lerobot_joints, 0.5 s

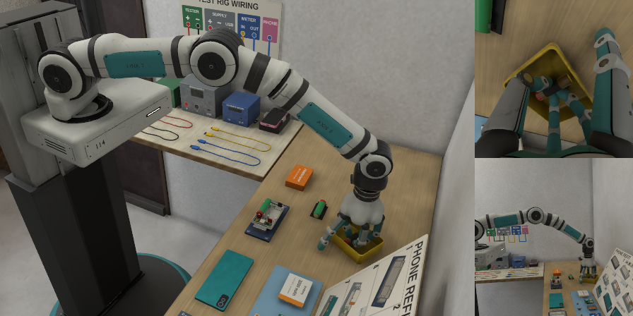R joints -19 74 51 0 55 43, 727 228 20, 0 0 -100, 91 -41 0, 13, tips 0 -18 145, 93 -31 144, 7 10 145, -7 11 145, -89 -29 145. Torso joints 769. Base. Camera 840 -528 781, -43 69 -59, 85 53 0
{"j1.pos": -18.8, "j2.pos": 74.0, "j3.pos": 51.3, "j4.pos": -0.1, "j5.pos": 54.6, "j6.pos": 43.1, "grip.pos": 8, "thumb_x.pos": 0.0, "thumb_y.pos": -17.8, "thumb_z.pos": 144.8, "index_x.pos": 93.1, "index_y.pos": -30.7, "index_z.pos": 143.8, "middle_x.pos": 7.0, "middle_y.pos": 10.5, "middle_z.pos": 145.2, "ring_x.pos": -6.7, "ring_y.pos": 10.5, "ring_z.pos": 144.9, "little_x.pos": -89.3, "little_y.pos": -28.6, "little_z.pos": 145.5, "t1.pos": 768.9, "forward.pos": 0.0, "left.pos": 0.0, "turn_left.pos": 0.0}

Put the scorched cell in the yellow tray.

{"j1.pos": -18.8, "j2.pos": 74.0, "j3.pos": 51.3, "j4.pos": -0.1, "j5.pos": 54.6, "j6.pos": 43.1, "grip.pos": 11, "thumb_x.pos": 0.0, "thumb_y.pos": -20.0, "thumb_z.pos": 144.4, "index_x.pos": 92.7, "index_y.pos": -30.6, "index_z.pos": 144.0, "middle_x.pos": 8.5, "middle_y.pos": 13.1, "middle_z.pos": 144.8, "ring_x.pos": -8.3, "ring_y.pos": 13.0, "ring_z.pos": 144.5, "little_x.pos": -89.2, "little_y.pos": -28.4, "little_z.pos": 145.5, "t1.pos": 768.9, "forward.pos": 0.1, "left.pos": -0.1, "turn_left.pos": 0.0}
